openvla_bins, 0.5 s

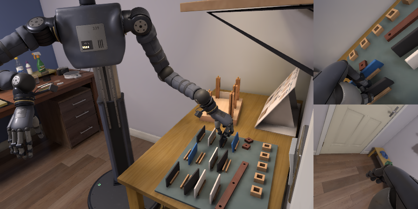R -429 140 770, 9 90 42, 12 41 -90, 96, tips 15 -12 123, 21 106 124, 4 106 125, -13 107 122, -28 104 102. L 324 150 1060, 16 83 53, -86 -15 49, 2, tips 15 -38 125, 25 -54 127, 6 -55 125, -10 -40 62, -21 -39 56. Base. Camera 664, -9 -90 -42

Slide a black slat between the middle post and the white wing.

128 128 128 128 128 128 255 128 128 128 128 128 128 128 128 128 128 128 128 128 128 128 148 52 129 128 126 127 0 128 128 128 128 128 128 128 128 128 128 127 126 128 128 127 128 128 128
